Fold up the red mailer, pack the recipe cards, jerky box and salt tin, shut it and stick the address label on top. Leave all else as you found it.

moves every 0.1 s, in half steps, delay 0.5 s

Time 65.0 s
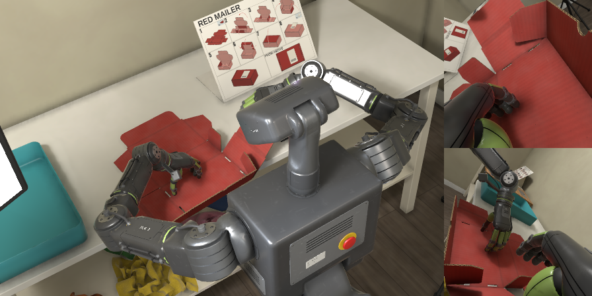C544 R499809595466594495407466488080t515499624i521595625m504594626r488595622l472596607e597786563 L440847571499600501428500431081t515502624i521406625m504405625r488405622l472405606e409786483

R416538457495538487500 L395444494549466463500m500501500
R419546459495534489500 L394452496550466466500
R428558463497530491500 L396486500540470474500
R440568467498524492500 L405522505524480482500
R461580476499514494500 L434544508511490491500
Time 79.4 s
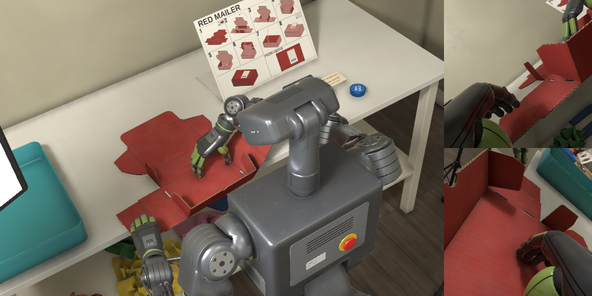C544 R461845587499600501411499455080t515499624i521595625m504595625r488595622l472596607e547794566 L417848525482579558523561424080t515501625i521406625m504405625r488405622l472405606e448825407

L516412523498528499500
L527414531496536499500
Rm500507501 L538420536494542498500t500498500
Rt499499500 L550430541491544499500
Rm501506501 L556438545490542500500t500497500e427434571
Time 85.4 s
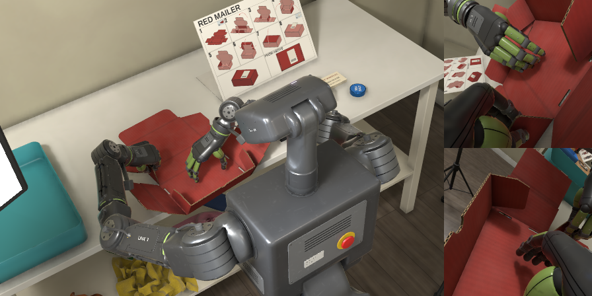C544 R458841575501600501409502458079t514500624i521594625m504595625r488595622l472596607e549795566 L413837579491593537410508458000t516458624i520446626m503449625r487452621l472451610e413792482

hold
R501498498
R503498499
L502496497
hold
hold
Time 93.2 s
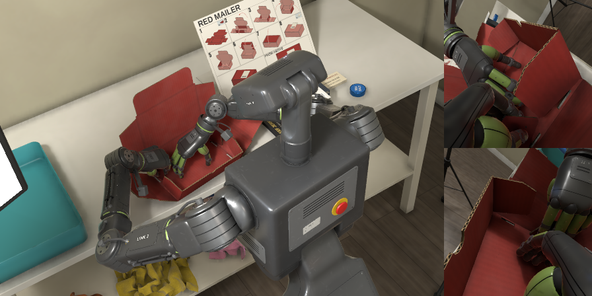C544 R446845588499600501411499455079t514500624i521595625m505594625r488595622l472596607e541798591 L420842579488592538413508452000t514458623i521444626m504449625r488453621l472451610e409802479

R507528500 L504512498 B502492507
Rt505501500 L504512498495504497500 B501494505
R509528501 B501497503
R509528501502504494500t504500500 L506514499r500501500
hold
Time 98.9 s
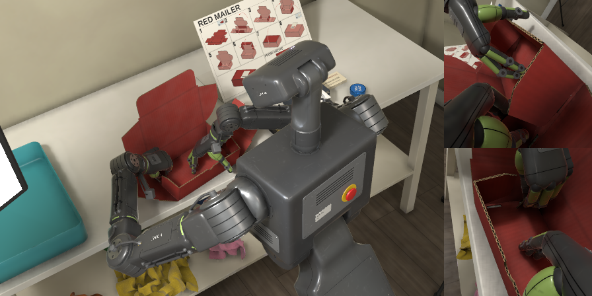C544 R460843582516599495405517525096t515487622i521605624m504605625r488606622l472604603e548808594 L421843579483590540417509446000t516458623i521445626m506449625r488452621l472451610e415803476

R499512502t500509501i500495501 L503514495498500499500
Rt500508500i500495501m500499501r500497500l500498501 L503514495505500503500
Rt500508500i500495500m500498501r500497500l500498501 L505516493515498510500
Rt500508500i500494500 L506518492523496516500
Rt500509499i500492500m500497500r500497500l500497501 L506518492529496517500t508466481i497531482m499512493r501505497
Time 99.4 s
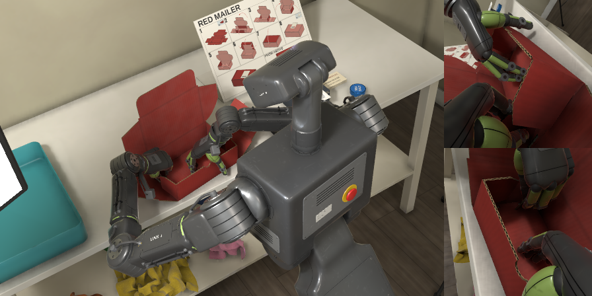C544 R458843582514599496404515525083t515501625i521599626m504599625r488598622l472598605e547808593 L421843579483590540417509446000t516458623i521445626m506449625r488452621l472451610e415803476

Rt500505499m500496500r500496500l500497502 L505520493531498519500r501506497l502502499
Rt500501500i500496500r500495500l501496502 L505520493528498519500t508466481m500510494
R506510499t500499500i500494500m500494501r500493500l501494502 L502518494523498516500m502506497r501507496l503503498
Rt500498500i500494500l500494501 L501516496517498511500
Rt500498500i500495500 L501516496510498507500m502508496r502509496l504504498
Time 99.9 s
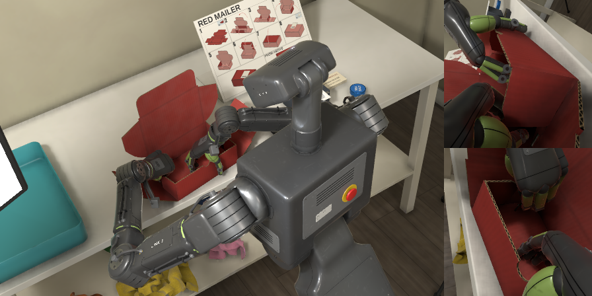C544 R457843583514599496404514525068t515512625i521593626m504596625r488594621l472595607e547808593 L421843579473579555417509445000t515458623i521445626m504448626r488451622l471451610e417807468

hold
Rr500499500
Rt500499500 Lt506461476i498524488m502513492r501508496l502504498
R506508499
R508500498t499495500i500503500m499500501r500503500l500503500
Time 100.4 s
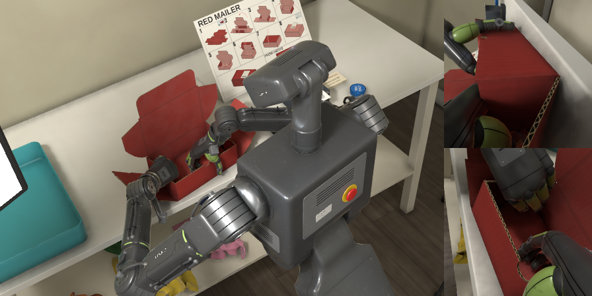C544 R457844583514599496404515525064t516511625i521588626m505592625r488586621l472586609e547808593 L421843579463565567417509445000t516458623i521446626m503448626r487450623l471449610e420810461

R510492500t499493500i500504500m499501501r500507500l500506499
R510482500t500480498i500513500m500512500r500521500l500516494
R507472497499500497500t500482498i500512500m500514500l500513494 Li498525487m497514491r503509496l503504499
R504460498i500510498l500510495
R502448497i500505498
R501438498r500501500e488472518 Lm504510494l504504498
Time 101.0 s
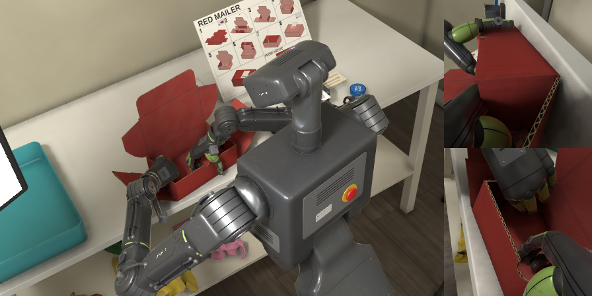C544 R458843582515599496404516525068t515507625i521590626m504593625r488586622l472589609e547808594 L421843579463565566417509445000t516458623i521445626m509448626r486450623l471449610e420810461

R502432497
R503430499
R508434506501496503500t500510502i500497500m500494500r500494500l500496502 Lm500512493r501509495l503503499
R536452539498476518500t500516502i500491500m500488500r500488500l501491505
R567472575495456535500t500515501m500489500r500488500
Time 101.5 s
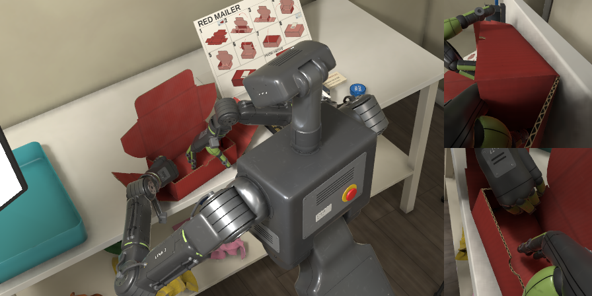C544 R459833582517598495405517525096t515488623i521601626m504607626r488606622l472604602e545803597 L421843579463565567417509445000t515458623i521445626m501448625r488450623l471449610e420810461

R582482592494448544500t500510500i501494499m500489500r500488500l500494503
R582484597496448545500t500508499i501493499m500489500r500488500l500492503
R578486599497454547500t500509500i500490500m500488500r500488500l500490503
R578490599499466548500t500505500i500490500m500490500r500495500l500490502
R581496591501492544500t500504500i500496500m500495500r500496500l500494500
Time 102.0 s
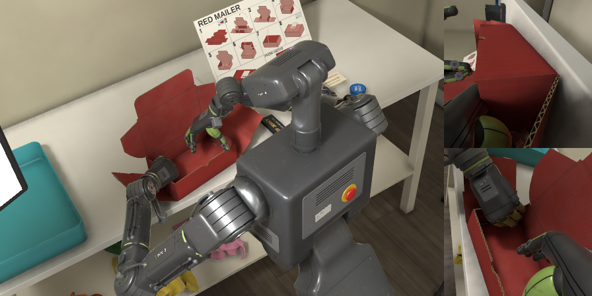C544 R464818587509600496401509513080t515500625i520594627m504598626r488598622l472599605e557798602 L421843578464565567417509445000t515457623i521445626m501448626r487450623l471449610e420810461

R582508578501522537500t500499500i500500499m500499500l500496500
R580518567501548530500t501512499i500494499m500497499 L501516496
R574522555498566525500t500501500i500499500m500499500l500499500
R561534542498562521500i500499500m500499500
R544552532500548514500
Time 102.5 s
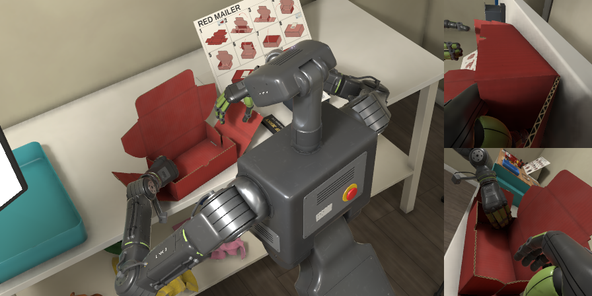C544 R484814614468594490409467474054t515512625i521581626m504581626r488582622l472584610e588797598 L421843579463565566417509445000t515457623i521445626m501448626r487450623l471449610e420810461

R522566517500530507500
R503572502
R486560488
R472540476
R476520479
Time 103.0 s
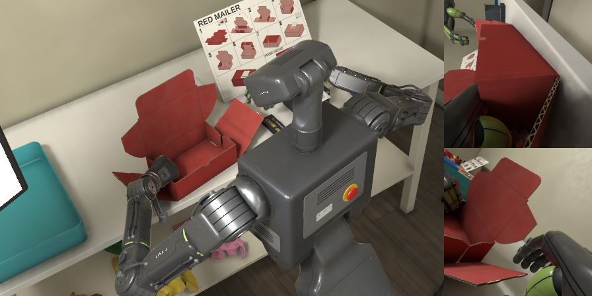C544 R502820631445583510418444515049t515515625i521579625m504580625r488580622l473582609e611797582 L421843579463565566417509445000t515457623i521445626m501448626r487450623l471449610e420810461

hold
hold
hold
hold
hold
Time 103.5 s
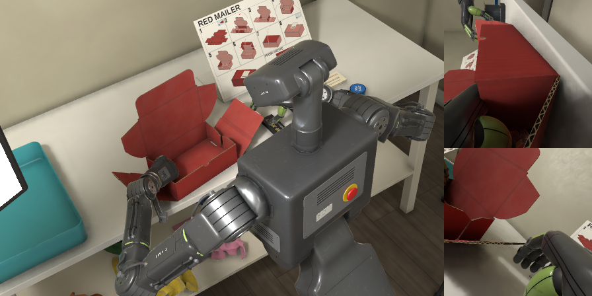C544 R500835630445582515421443522050t515514625i521579625m504580625r488580622l472582609e609805578 L421843579463565566417509445000t515457623i521445626m501448626r487450623l471449610e420810461

R497500498
R496500499
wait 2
R486480488500496500500
R471462478500492500500
R463456477500478500500
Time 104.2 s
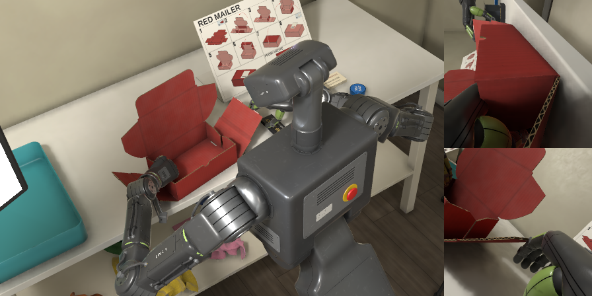C544 R500835629445582515421443522050t515514625i521579625m504580625r488580622l472582609e608805578 L421843579463565566417509445000t515457623i521445626m501448626r487450623l471449610e420810461

R460458477500462500500
R454458478500450500500
R450462481500442500500
R447468481499434502500
R445474482499430502500 Lt506461476m504512493r502508496l502503498
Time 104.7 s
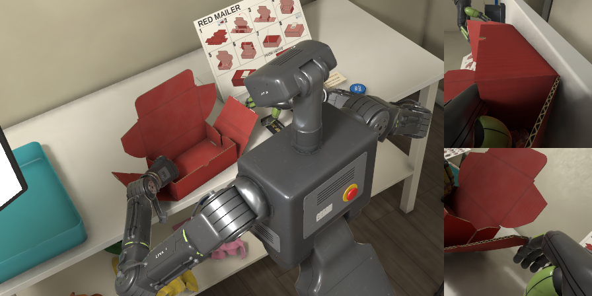C544 R495829626444582510419443515050t515514625i521579625m504580625r488580622l472582609e606803581 L421843579463565566417509445000t515457623i521445626m501448626r487450623l471449610e420810461

R441480477500432500500
R438488470500440500500
R439502466501454498500
R444516464501470498500
R454536464501484498500
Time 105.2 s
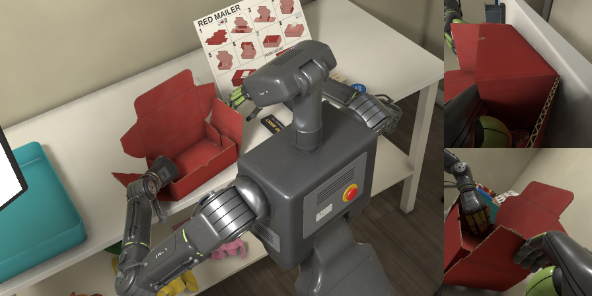C544 R482821619446582479424442471050t515514625i521579625m504579625r488580622l472582609e582806594 L421843579463565567417509445000t515457623i521445626m503448626r487451623l471450610e420810461

R465552469503496495500i500503501m500503501
R479560478511500488500
R489558488517500482500m500502501r500496500l500497500
R494540491518500481500t500509499i500495499m500498500r500493500l500494500
R497520491516498480500
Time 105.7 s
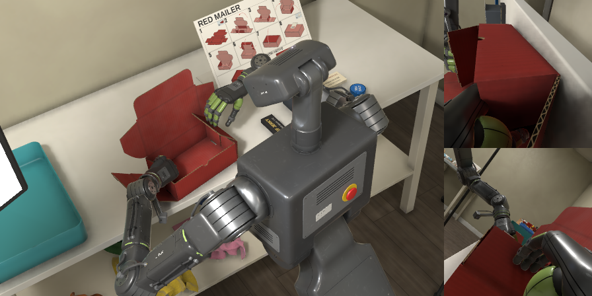C544 R467823610458582461441442444048t515514625i521578625m504577625r488580622l472582609e556804598 L421843579463564567417509445000t516458623i522445626m508448626r487450623l471449609e420810461

R498512492518496481500
R498512492517496482500i500498500e498484511
R500514493514498483500t501507500m500498500
R501518496514500483500
R501518496516500484500
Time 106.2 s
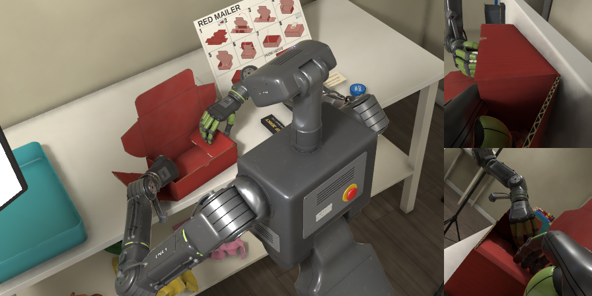C544 R465834608470591471434459437049t515514624i521578625m504578625r488575622l472577609e553804598 L421843579463564567417509445000t516458623i522445626m508448626r487450623l471449609e420810461

R501516496515500486500t501506500i500496500m500497500r500499500l500498500
Rr500497500l500497500
R501506498502502497500t500506499i500496500m500497500l500497500
R501504498501502498500t500508499i500496500m500497500r500497500l500497500
Rt501510499i500495500
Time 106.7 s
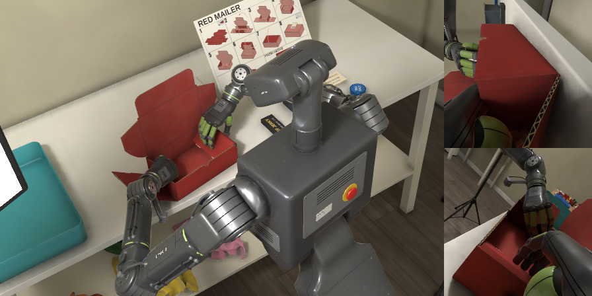C544 R465837607485598485431479431043t515518624i521577625m504576625r488574622l472576609e552800600 L421843579463564567417509445000t516458623i522445626m508448626r487450623l471449609e420810461

Rt501511498i500495499m500497499r500498500l500498500
R498504499502500497500t501512498i500494499m500496499r500498500l500498500
R500508500506496495500t501513497i500494499
R500510500508494491500t501513497i500494499 L501516496502500501500
R501510503510494490500t500514498i500493499m500497500r500498500l500499500 L501512496
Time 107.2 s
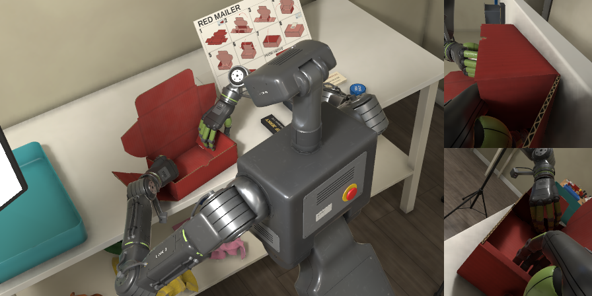C544 R466838607489599489430484430037t515520624i521573625m504573625r488570622l472572609e552800600 L421843579463564567417509445000t516458623i522445626m508448626r487450623l471449609e420810461

R501510503507496493500t500513498i500493499m500497500l500498500 L499508497
R502506501501498498500t500513498i499492499m500497500 L500504500
R502502501498500503500t500513496i499492498m500496499r500498500l500497500 L500500500502498501500
R503500502497500505500t500514496i499491498m500496499r500497500l500497500 L499496502501498498500
R503498502494500505500t500514496i500491498m500496499r500497500l500497500 L502494501
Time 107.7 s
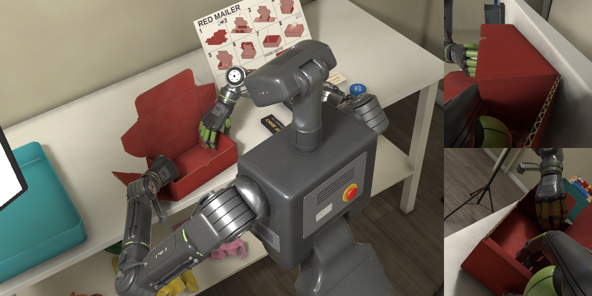C544 R466839609495600494433493427027t516527623i521569625m504569624r488568622l472570609e549798601 L421843579463565566417508445000t516458623i522445626m508448626r487450623l471449609e420810461

R502496501493500507500i500491498r500497500
R500496500492500509500t501512497i500491498m500497500r500497500l500497500 Ll501502500
R500496500492500509500t501513496i500492498m500497500
R500496500492500509500t501514495i500492497m500496499r500497500l500497500
R500496500490500510500t501515495i499491497m500496500l500497500
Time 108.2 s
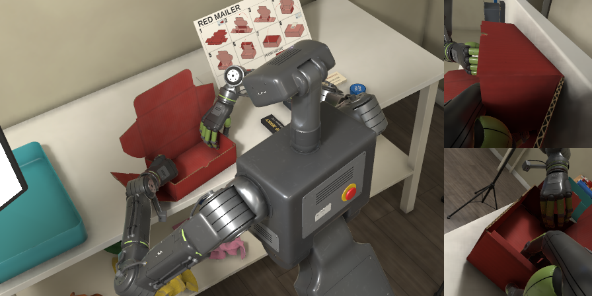C544 R467840610494600493434491425011t516536621i521562624m504563623r488564622l472566609e549798601 L420843579462566565418508444000t516458623i522445626m508448626r487451623l472450609e420810462

R500496500489500512500t501516494i499489496m500496499r500497500
R501494498488500511500t501518493i499487496m500496499l500498500
R501496498489500509500t501519492i500486495m501495498r500498500l500498500
R500496500489502509500t501520492i500485495m501494498r500498500
R498496499492502509500t501521491i499483494m500493498l501498500
